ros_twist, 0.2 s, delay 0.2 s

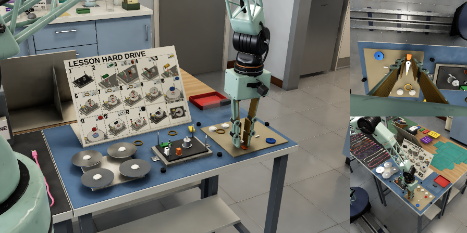R 896 30 32, 0 0 -100, -88 48 0, 26. Base. Camera -110 -517 665, 69 57 -44, 64 -77 0

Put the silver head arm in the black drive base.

twist: {linear: {x: 0.000, y: 0.000, z: 0.000}, angular: {x: 0.00, y: 0.00, z: 0.00}}
gripper: {position: 0.000}
cmd_vel: {linear: {x: 0.000, y: 0.000}, angular: {z: 0.00}}
